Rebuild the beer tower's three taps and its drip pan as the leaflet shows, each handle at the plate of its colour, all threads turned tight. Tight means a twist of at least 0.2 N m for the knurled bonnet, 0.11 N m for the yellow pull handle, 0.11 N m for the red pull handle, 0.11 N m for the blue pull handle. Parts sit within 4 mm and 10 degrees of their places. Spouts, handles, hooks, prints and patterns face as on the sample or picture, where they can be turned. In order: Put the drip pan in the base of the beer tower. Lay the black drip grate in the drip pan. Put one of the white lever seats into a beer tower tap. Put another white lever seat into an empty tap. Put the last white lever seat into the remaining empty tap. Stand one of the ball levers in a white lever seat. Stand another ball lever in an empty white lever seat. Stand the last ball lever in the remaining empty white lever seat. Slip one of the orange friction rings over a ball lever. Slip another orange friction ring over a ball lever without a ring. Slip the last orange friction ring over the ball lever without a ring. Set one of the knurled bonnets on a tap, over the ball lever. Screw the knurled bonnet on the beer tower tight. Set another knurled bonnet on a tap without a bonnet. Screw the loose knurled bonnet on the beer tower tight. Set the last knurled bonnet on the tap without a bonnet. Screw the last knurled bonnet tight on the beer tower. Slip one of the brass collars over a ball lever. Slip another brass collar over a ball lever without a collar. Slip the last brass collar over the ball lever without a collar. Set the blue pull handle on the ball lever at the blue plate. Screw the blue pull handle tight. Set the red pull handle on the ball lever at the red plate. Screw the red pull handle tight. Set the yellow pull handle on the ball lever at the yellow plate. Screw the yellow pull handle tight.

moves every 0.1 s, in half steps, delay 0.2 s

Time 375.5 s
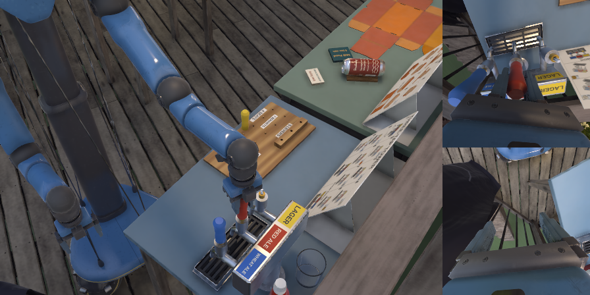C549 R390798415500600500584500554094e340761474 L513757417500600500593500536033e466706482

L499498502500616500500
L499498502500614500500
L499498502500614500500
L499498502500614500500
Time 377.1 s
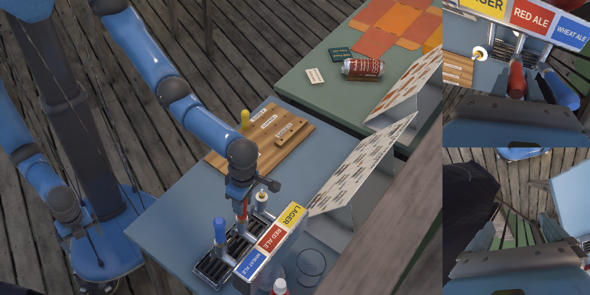C549 R390798415500600500584500554094e340761474 L513757417500600500441500419034e466706482

hold
L500498500500470500500
L500498500500440500512
L500498500500456500500
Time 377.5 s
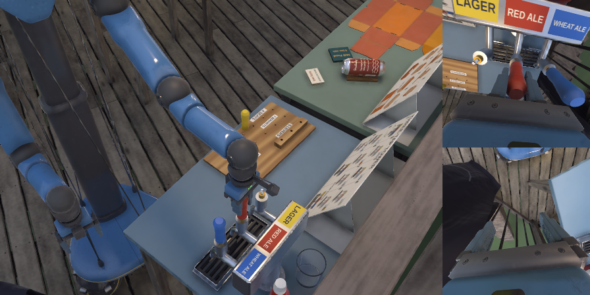C549 R390798415500600500584500554094e340761474 L513757417500600500435500424033e466706482

L499496502500484500500
L499496502500498500500
L499500502
hold
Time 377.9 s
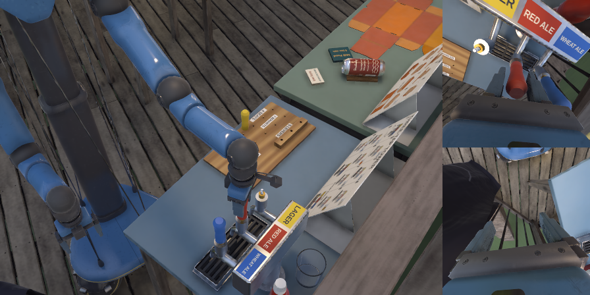C549 R390798415500600500584500554094e340761474 L513757417500600500461500408045e466706482

L500498500
L500488500
L500474500
L500458500
L499446502
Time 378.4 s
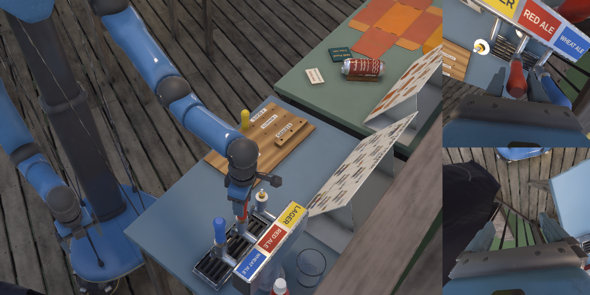C549 R390798415500600500584500554094e340761474 L513756417500600500460500408045e466706482

L501442503500498500500
L504446506500496500500
L515458515501492503500
L530472527501486503500
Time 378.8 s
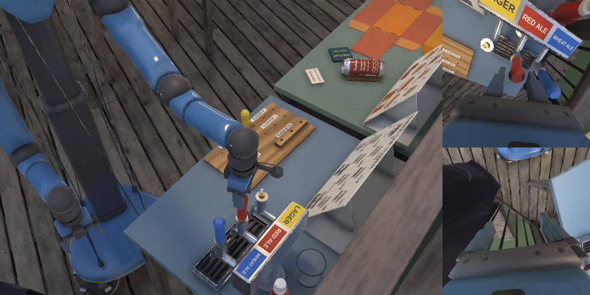C549 R390798415500600500584500554094e340761474 L513747417500600500460500408045e467703481

L548490545501480503500
L563508559501476503500
L568522568500472504500
L568530574498468504500
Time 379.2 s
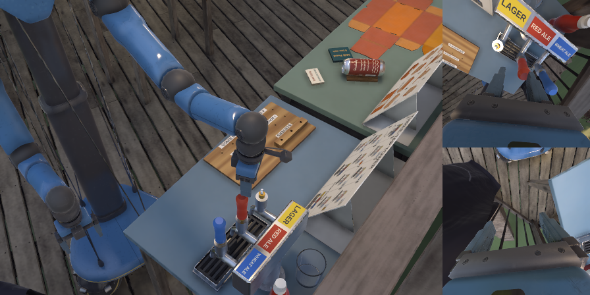C549 R390798415500600500584500554094e340761474 L517739422499600500468500405045e471700483

L562536576497466503500
L555538577497462503500
L547542580497458503500
L539546583495456502500
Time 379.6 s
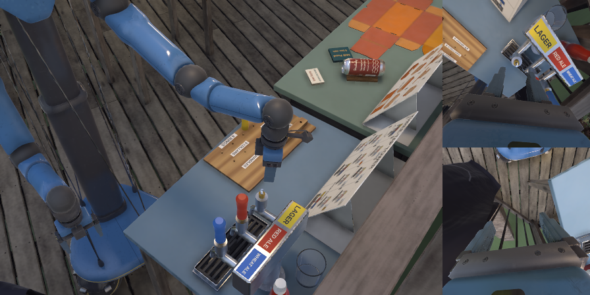C549 R390798415500600500584500554094e340761474 L534745439495600498494498400045e479705493

L530548586492454503500
L521550586489450504500
L511550588489448506500
L502550589488446508500
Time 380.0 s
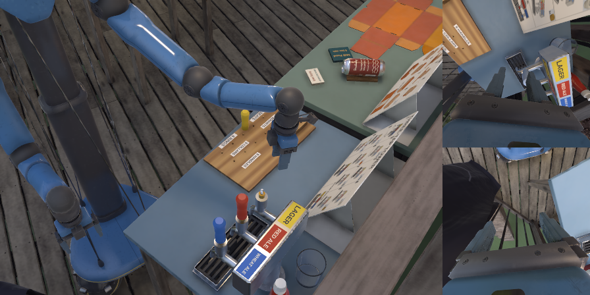C549 R390798415500600500584500554094e340761474 L543755457495600492527494404045e482717506

L495548590487444509500
L490548590487444509500
L484546589488444512500
L482544588490444513500
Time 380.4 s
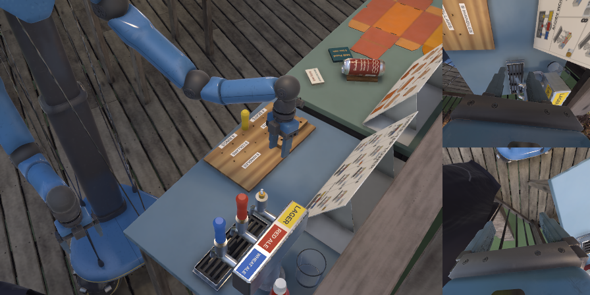C549 R390798415500600500584500554094e340761474 L544766477495598480564488424045e478733521

L480542589492444514500
L477542590492446512500
L473540593492448512500
L473538593493452510500
